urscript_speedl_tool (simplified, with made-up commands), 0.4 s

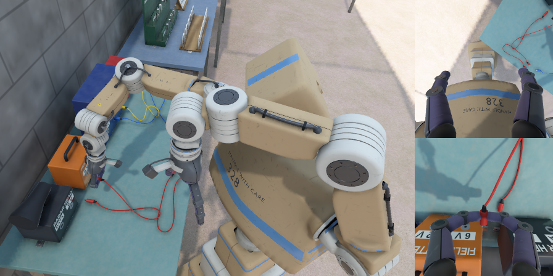R -331 963 691, -11 99 1, -10 0 -99, 6, tips 0 -12 128, 0 11 129. L -5 585 395, 0 100 0, -53 0 85, 126, tips 0 75 146, 0 -74 147. Base. Camera 1037, 6 71 70, 100 -8 0

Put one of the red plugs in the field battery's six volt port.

right: speedl(in_tool([-0.051, -0.085, 0.082, 0.01, 0.01, 0.04]), a=5)
right: rq_move(255)
right: set_thumb([0.000, 0.000, 0.000])
right: set_index([0.000, 0.000, 0.000])
left: speedl(in_tool([0.003, -0.001, 0.001, 0.00, 0.00, 0.00]), a=5)
left: rq_move(0)
left: set_thumb([0.000, 0.000, 0.000])
left: set_index([0.000, 0.000, 0.000])
set_base([0.000, 0.000, 0.000])
